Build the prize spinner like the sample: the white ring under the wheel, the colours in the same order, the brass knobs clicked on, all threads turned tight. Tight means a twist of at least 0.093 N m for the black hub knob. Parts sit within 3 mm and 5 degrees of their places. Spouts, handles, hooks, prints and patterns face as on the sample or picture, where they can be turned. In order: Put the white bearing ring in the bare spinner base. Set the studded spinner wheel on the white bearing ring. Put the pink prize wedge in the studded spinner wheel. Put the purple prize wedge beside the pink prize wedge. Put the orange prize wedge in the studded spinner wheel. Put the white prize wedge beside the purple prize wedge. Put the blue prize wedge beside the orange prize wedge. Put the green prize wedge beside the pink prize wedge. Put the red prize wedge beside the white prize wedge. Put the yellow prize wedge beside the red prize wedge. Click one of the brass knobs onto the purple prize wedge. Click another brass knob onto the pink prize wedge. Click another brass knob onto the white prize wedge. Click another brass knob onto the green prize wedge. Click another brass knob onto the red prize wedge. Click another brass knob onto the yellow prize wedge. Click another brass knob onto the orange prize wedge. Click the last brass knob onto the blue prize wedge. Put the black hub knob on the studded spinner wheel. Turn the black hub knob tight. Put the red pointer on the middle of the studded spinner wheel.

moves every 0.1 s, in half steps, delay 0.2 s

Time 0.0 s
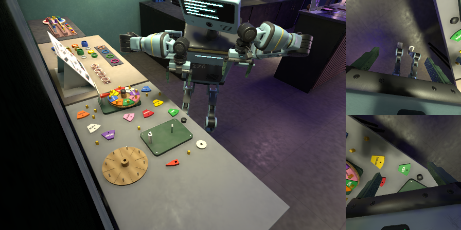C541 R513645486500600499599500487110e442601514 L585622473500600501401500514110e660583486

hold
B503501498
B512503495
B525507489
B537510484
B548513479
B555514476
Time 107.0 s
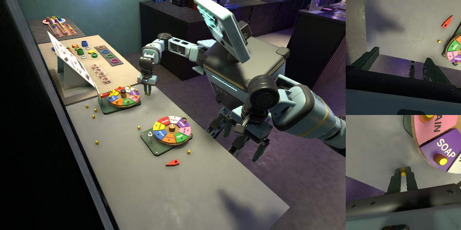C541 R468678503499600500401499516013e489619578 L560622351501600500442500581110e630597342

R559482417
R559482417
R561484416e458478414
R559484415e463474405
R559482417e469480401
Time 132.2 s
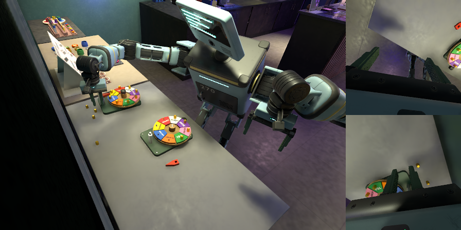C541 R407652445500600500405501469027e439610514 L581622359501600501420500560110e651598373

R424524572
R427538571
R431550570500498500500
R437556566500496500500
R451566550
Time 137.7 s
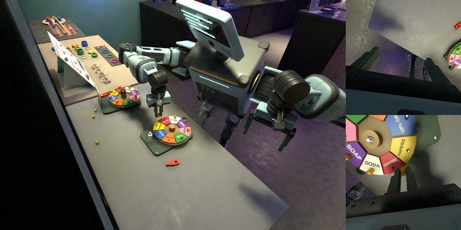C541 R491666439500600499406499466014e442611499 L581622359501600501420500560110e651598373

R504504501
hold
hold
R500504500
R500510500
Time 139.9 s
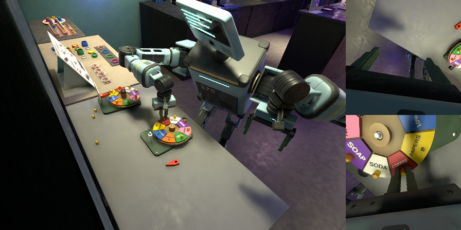C541 R494672440499600499406499465014e442613498 L581622359501600501420500560110e651598373

hold
hold
R501500498
R501504498499500497510
hold
hold
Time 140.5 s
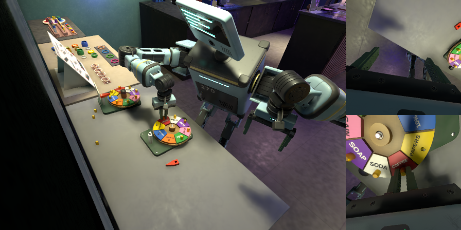C541 R494671440499600500406499465014e442613498 L581622360501600501420500560110e651598373

hold
R499498502
R499488502
R497474501500502500500
R483458504500508500500
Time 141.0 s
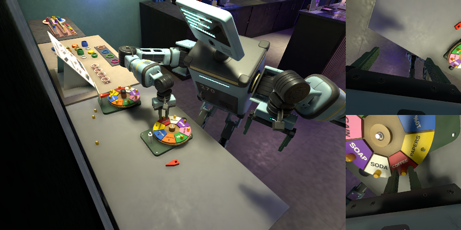C541 R494671440500600500406500465024e442612498 L581622359501600501420500560110e651598373

R465450508501516498503
R442456512501526496500e491478552
R425468517501534496500
R418474519503536497500
R415474517504538495500
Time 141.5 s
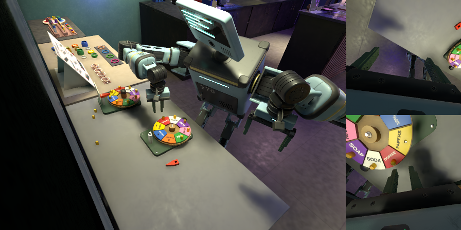C541 R483660443502600500401502483027e440608509 L582623359501600501420500560110e651599372

R415478517504538495500
R416478518503538497500
R418478519503536497500
R416478518505536498500e500492534
R416478518505538498500
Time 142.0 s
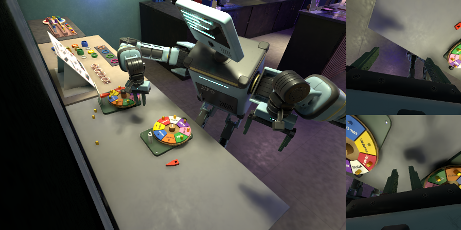C541 R460653448507600502402506518027e439609522 L581622359501600501420500560110e651598373

R416476518505538498500
R418480520505536498500
R416476518505536498500
R416478518507538498500
R419480517507536498500
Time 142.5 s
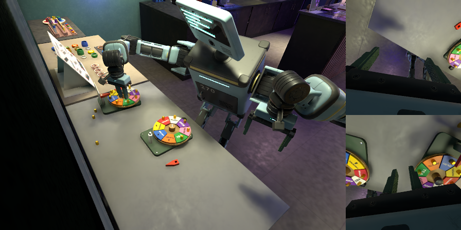C541 R437647454511599503415508551027e439608527 L581622359501600501420500560110e651598373

R421482517507536498500
R421486517507536498500
R419490517507536498500
R416494518507534498500e502490471
R419502517509536499500e504490465
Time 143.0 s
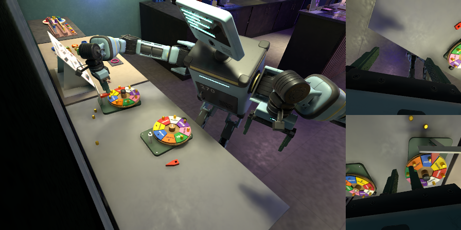C541 R415642459515599505437506578027e439607523 L581622360501600501420500560110e651598373

R428514516508534501500e501496462
R439534514506528500500
R449554511507522498500
R466580506506514496500
R478600502504506495500
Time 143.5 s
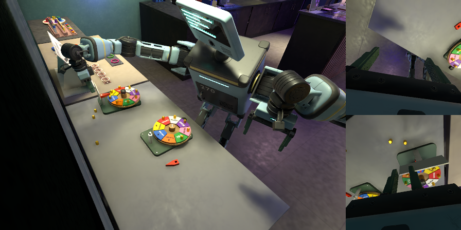C541 R397649463519598507462501592027e440608514 L581622360501600501420500560110e651598373

R488602504503502497500
R495590502501502496500
R499566502
R501540498501500498500
R501518498
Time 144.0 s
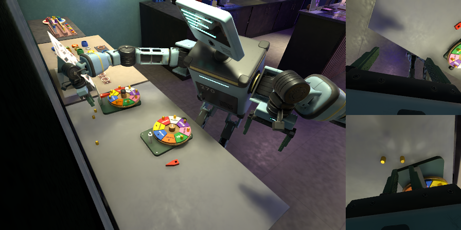C541 R394673464524597509465500594027e439618510 L581622359501600501420500560110e651598373

hold
hold
hold
R501506503
R501514503
R499524502
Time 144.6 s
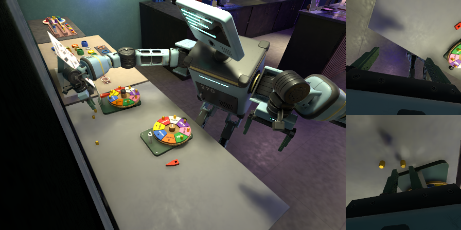C541 R394676464524597509465500594027e439620509 L581622359501600501420500560110e651598373

R500530500
R501528498
R500520500499500502480
R500510500
R500504500500500500500
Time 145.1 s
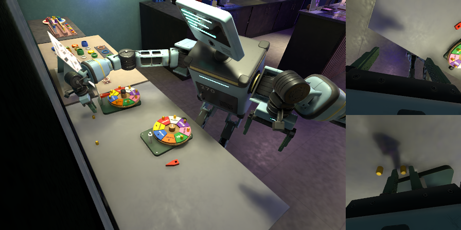C541 R394682464524597509465500594024e439623510 L581622359501600501420500560110e651598373

hold
hold
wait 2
R500488500
R500470500
R500442500
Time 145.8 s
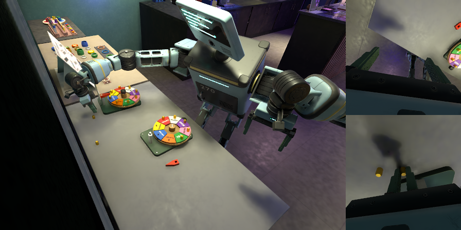C541 R394682464524597509465500594013e439622510 L581622360501600501420500560110e651598373

R503416499
R507398498
R512390496502498501500
R517390494
R528398489502496501500e507450494
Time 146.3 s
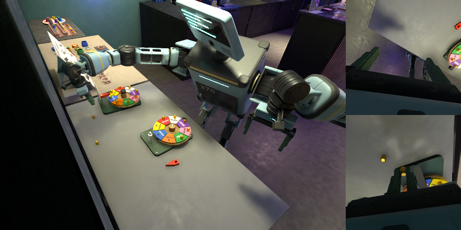C541 R395662464524597509465500594013e439613510 L581622359501600501420500560110e651598373

R555428480502494501500e504460517
R583462467500490500500e501470530
R597498464501490498500e499490532
R602518461501490498500e498502523
R603530459499490497500e497510514
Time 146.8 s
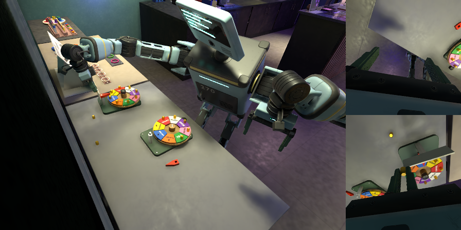C541 R409643458521597511459499591013e440604515 L581622359501600501420500560110e651598373

R603534459499488497500e498506499
R603534459499488497500
R601534459499490497500
R603534459499490497500
R603532459498490499500
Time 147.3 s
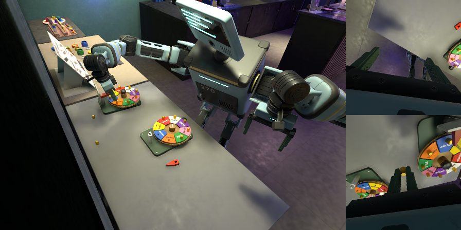C541 R436651447521597513450499587013e440605515 L581622359501600501420500560110e651598373

R600530461498490499500
R601532459501488498500
R600534461501488498500e512500445
R598532460500490500500
R592530464498490499500
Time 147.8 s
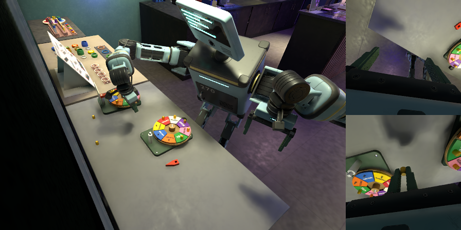C541 R464659436520597515441499581013e442607503 L581622360501600501420500560110e651598373

R583530467498490499500
R558524477
R533518487501498498500
R515508495
R503502497
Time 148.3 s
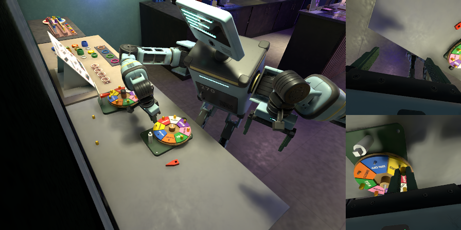C541 R484667428519597516435500576013e446609490 L582622359501600501420500560110e651598373

hold
hold
R499506502499500502500
R497512501
R498514499
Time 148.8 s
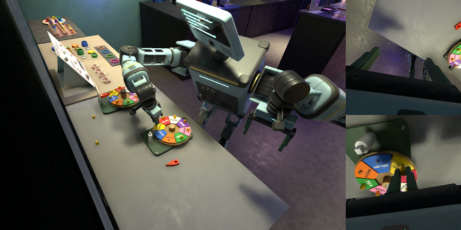C541 R485668427519597516435500576013e446609490 L581622359501600501420500560110e651598373

R500514500
R500516500
R500518500
R500520500
R500524500
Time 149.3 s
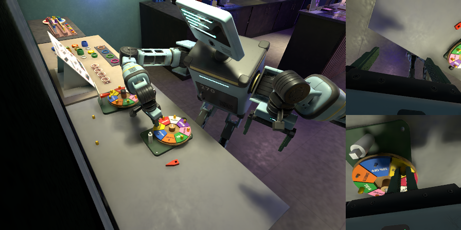C541 R485671427519597516435500576013e446611490 L581622359501600501420500560110e651598373

R499530502
R499534502
R499536502
hold
hold
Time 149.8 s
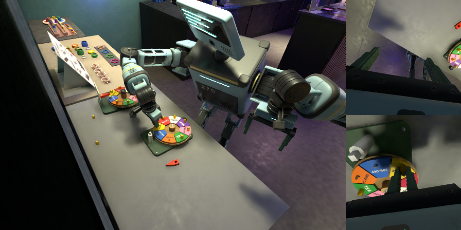C541 R485672427520597516435501576013e446612490 L582622360501600501420500560110e651598373

R499524502
R499512502
R499500502
R499490502
R499488502
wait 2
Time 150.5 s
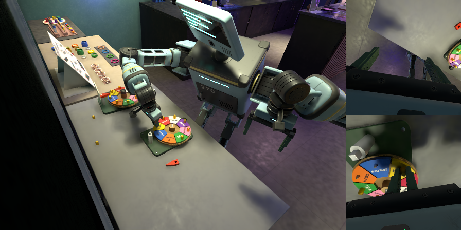C541 R485671427518597516435500576013e446611490 L581622359501600501420500560110e651598373

hold
R500500500
R498502499499498497511
R498502499
R500502500501500498500
hold
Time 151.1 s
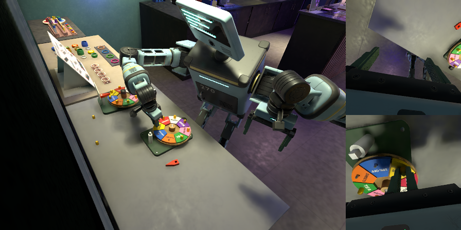C541 R485671427518597516435500576024e445611490 L581622359501600501420500560110e651598373

R500498500
R500486500
R497472501
R483452504
R465440508497500501500
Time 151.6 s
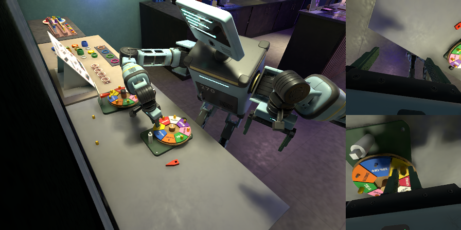C541 R485669427519597516435500576024e446610490 L581622359501600501420500560110e651598373

R432460517496500505500
R405488524496500505500
R390502527496500505500
R387504528495500507500
R389504529495500507500
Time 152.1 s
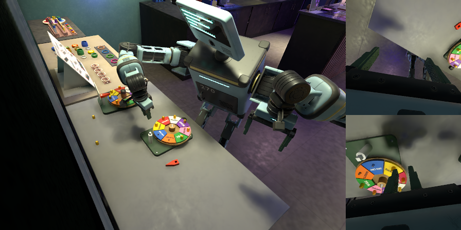C541 R468660431516598513435500576024e442608501 L582622359501600501420500560110e651598373

R391502528495500507500e491504541
R392502526495500507500e494500534
R390502527495500507500e495502530
R388502526493498506500e497502526
R390504527493498506500
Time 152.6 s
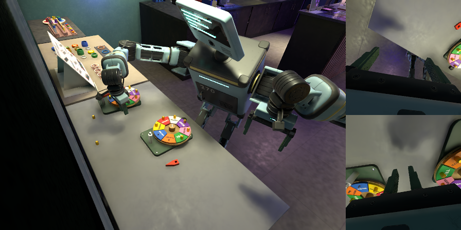C541 R438661439511599509435500576024e440609512 L581622359501600501420500560110e651598373

R390500527495500509500
R390502527495500507500
R390506527495500507500
R397516524495500509500
R433546513495500509500
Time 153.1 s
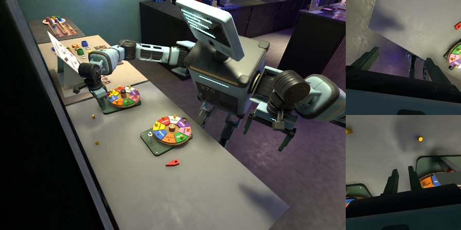C541 R408661447506600504435500576024e439611514 L581622359501600501420500560110e651598373

R468572505495500507500
R491568501496500505500
R498544499
R501518498
R501506498
